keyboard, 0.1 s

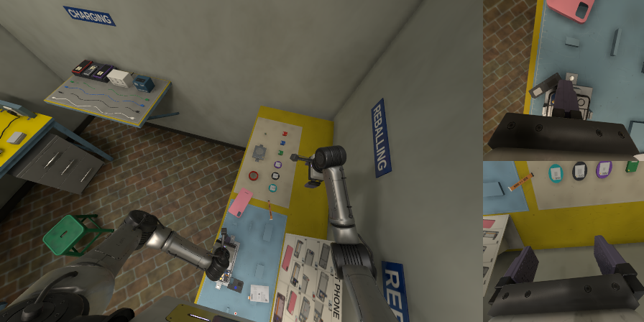R 300 661 257, -1 100 1, 19 -1 98, 94. L -69 893 -7, 15 86 49, 96 0 -29, 0. Base. Camera 1800, 0 90 44, 100 0 0

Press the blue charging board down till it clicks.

L> a1 r5 s1
